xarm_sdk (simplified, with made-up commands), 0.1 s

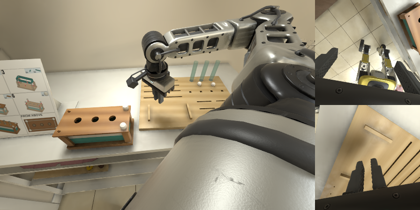R 313 -323 989, 3 -12 -99, 100 -8 4, 14. L 365 171 1254, 0 0 -100, 0 -100 0, 110. Base. Head -49 48. Camera 91 -60 1334, 44 -51 -74, -76 -65 0
right.set_servo_cartesian([312.5, -322.9, 988.6, 177.9, 6.6, 85.4])
right.set_gripper_position(112)
left.set_servo_cartesian([365.1, 171.1, 1254.2, 179.9, 0.0, 0.1])
left.set_gripper_position(850)
base.move(0.0, 0.0, 0.0)
head.move(-49.2, 48.1)

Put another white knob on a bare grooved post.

right.set_servo_cartesian([307.6, -376.7, 980.6, 177.7, 9.1, 91.4])
right.set_gripper_position(143)
left.set_servo_cartesian([365.4, 171.2, 1254.0, 179.9, 0.0, 0.1])
